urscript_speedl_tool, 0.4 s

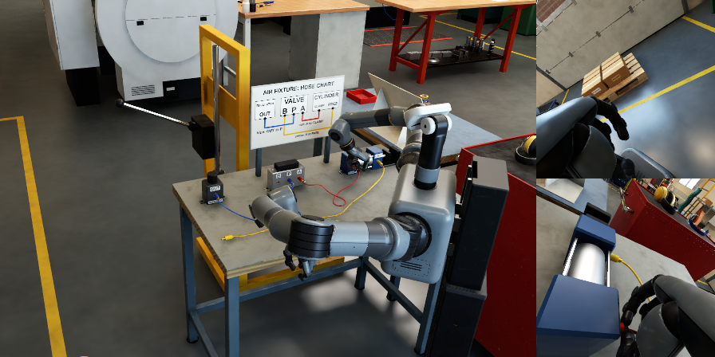R 411 1036 2000, -3 100 5, 100 3 -2, 0, tips 16 36 107, 25 56 109, 6 43 68, -13 41 61. L 114 971 1216, -3 100 0, -66 -2 75, 13, tips 17 -26 108, 26 -67 109, 6 -43 75, -13 -40 67. Base. Camera 1070, 1 48 88, 100 -3 0

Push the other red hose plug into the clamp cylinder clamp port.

speedl(in_tool([0.001, 0.000, 0.001, 0.00, 0.00, 0.00]), a=5) # right
rq_move(239) # right
set_thumb([-0.001, -0.005, 0.002]) # right
set_index([-0.002, 0.008, 0.000]) # right
set_middle([0.000, 0.004, 0.007]) # right
set_ring([0.001, 0.003, 0.008]) # right
speedl(in_tool([0.000, 0.000, 0.000, 0.00, 0.00, 0.00]), a=5) # left
rq_move(221) # left
set_thumb([0.000, 0.000, 0.000]) # left
set_index([0.000, 0.000, 0.000]) # left
set_middle([0.000, 0.000, 0.000]) # left
set_ring([0.000, 0.000, 0.000]) # left
set_base([0.000, 0.000, 0.000])
